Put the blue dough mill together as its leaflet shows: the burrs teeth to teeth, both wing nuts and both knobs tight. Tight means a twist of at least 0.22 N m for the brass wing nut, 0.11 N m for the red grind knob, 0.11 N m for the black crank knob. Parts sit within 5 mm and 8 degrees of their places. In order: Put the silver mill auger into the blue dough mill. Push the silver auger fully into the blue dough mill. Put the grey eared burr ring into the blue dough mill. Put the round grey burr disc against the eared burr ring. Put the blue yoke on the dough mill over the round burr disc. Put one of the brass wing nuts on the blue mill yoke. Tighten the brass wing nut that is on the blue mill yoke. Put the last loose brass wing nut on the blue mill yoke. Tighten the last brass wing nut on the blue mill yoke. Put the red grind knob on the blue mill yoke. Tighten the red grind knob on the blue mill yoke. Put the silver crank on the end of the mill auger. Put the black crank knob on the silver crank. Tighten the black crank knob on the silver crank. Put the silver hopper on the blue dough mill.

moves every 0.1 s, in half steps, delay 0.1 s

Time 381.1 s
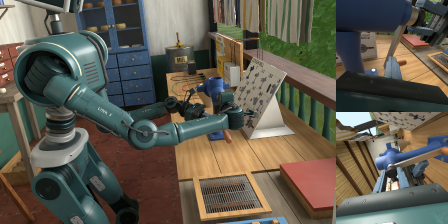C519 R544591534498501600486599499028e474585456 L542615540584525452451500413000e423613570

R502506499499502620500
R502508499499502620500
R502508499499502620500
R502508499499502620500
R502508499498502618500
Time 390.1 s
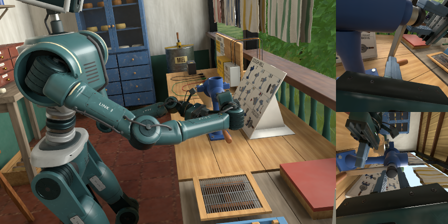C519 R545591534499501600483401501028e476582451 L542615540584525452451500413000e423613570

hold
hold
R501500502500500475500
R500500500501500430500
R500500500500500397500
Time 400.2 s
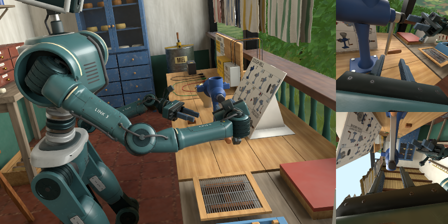C519 R545592519498501600405531498042e473585447 L520611547584525452451500413040e401613575

R487492479494500481500 L501490554505496509500
R481488473491500473500 L499488576504496511500
R479484467490500468500 L500484590504496513500
R476484464488498464500 L499484601507494515500
R477484461488498462500 L498482606507494515500e520492557
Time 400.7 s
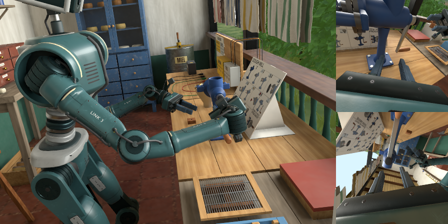C519 R541589512499509600414550495042e470587439 L519608564583535456453499412040e403612583

R475484462488498464500 L498482606507494515500
R475484462488500464500 L498484606507494517500
R475484462488500464500 L498484606507492517500
R477484461486500463500 L498482604507492515500
R477482461486498463500 L496482604507494515500
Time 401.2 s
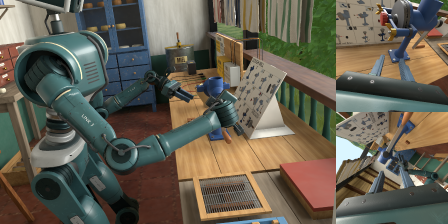C519 R534585502503520598435575487042e463587428 L519604592579549463459498409040e408609600

R477484461488498464500 L500482605507494517500e528472562
R477484461488498464500 L506486605508492518500e536470560
R477484461488498464500 L517488599509492520500e545464561
R477482461488498464500 L529492596510492524500e554454563
R477482461488500464500e467498471 L540496592511490528500e568448560
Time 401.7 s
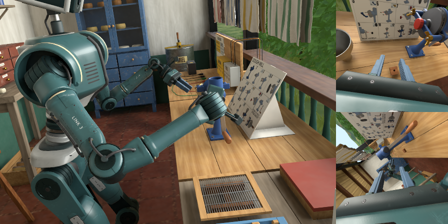C519 R529580492510529595463590477042e456586417 L521601618572564471464498407040e416601616

R479482461488500462500 L550498589514488529500
R480484462488498462500 L553498586514488529500
R479482461488498464500 L552498582513488527500
R477482461486498464500 L545500569510490524500
R477482461486500464500 L537498555508492518500e561456508
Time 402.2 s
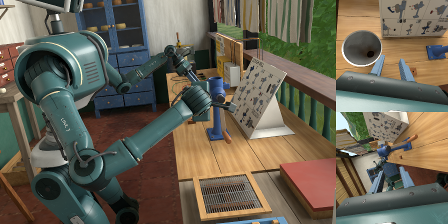C519 R523576482520534592495594466042e447584409 L533601641555582485474500404040e435586630

R480482462488500464500 L522498535506494513500
R478482463488498464500 L511500513504498505500
R477480461488498464500 L503502503
R477480461488498464500
R479480461488500462500
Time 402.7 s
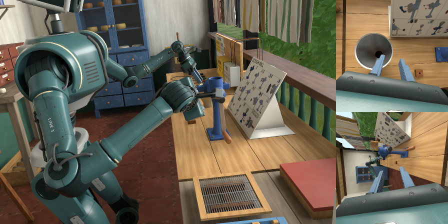C519 R517570470532536588528585455042e435581400 L537600647549587490476502403040e444579631

R480480462488500462500
R480480462488498464500e460504492
R478480463488498464500e461510498
R479480461488498464500e461512502
R479480461488500464500e461512504
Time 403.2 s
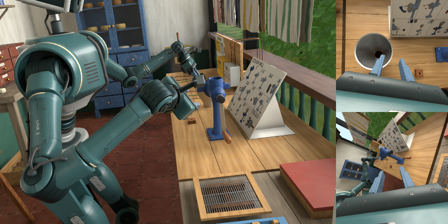C519 R512565461542533585552568448042e426581398 L537601647549587490476502403040e444579631

R479480461486500464500e465516509
R478480463486500464500e468520512 L500500500
R480478462488498462500
R478478463488498462500
R478478463488498464500
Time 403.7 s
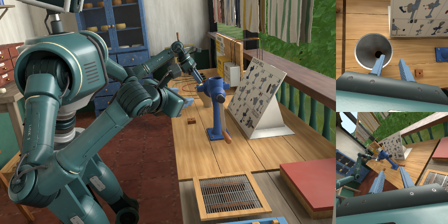C519 R506559450552526581572537442042e416587402 L537600647549587490476502403040e444579631

R477478461488500464500
R480478462488500464500
R478480465487500466500
R481482468488498470500
R486486475492498475500
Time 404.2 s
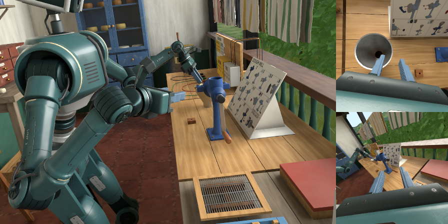C519 R500553441558517579580507440042e412592407 L537600647549587490476502403040e444579631

R491492484495500485500
R496496493
hold
hold
L504512499
L508522499
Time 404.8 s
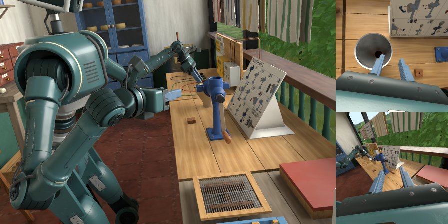C519 R499552438559515579580500440042e411593408 L537600647549587490476502403040e444579631

L512536498
L515540500
L515544500
L514540498
L510534497
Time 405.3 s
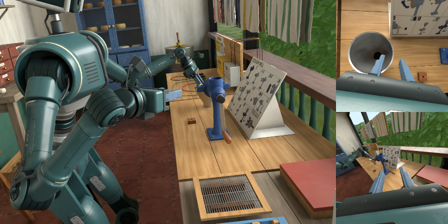C519 R499552438559515579580501440042e411593408 L540609647549587490476502403040e445581629

L508526499
L504518501
L504512499
hold
hold
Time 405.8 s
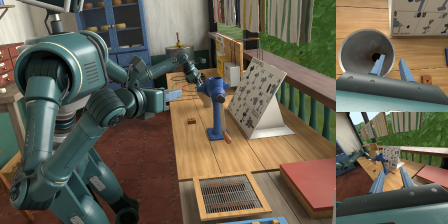C519 R499552439559515579580501440042e411593408 L542615646549587490476502403040e446582628

hold
L500498500500500500460
hold
hold
hold
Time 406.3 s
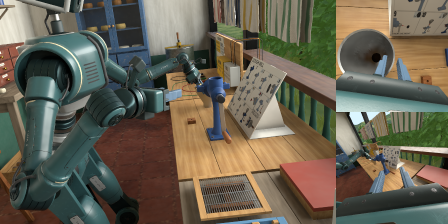C519 R499552438559515579580501440042e411593408 L542615646549587490476502403019e446582628

hold
hold
hold
L500502500
L500498500
L500490500
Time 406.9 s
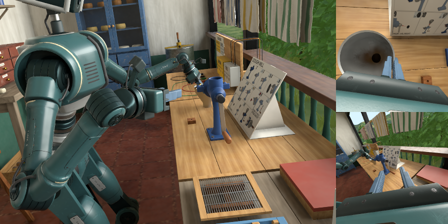C519 R499552438559515579580501440042e411593408 L542615646549587490476502403005e446582628

L500482500e504500499
L500476500
L500474500
L500476500
L500482500
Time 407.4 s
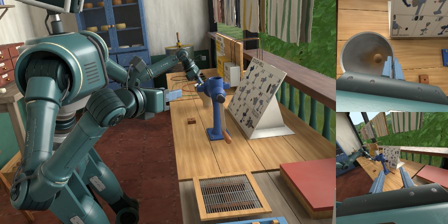C519 R499552439559515579580501440042e411593408 L542611646549587489476501403005e447581628

R500500500 L500488500
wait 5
L498498501
hold
hold
L500496500502500499500
hold
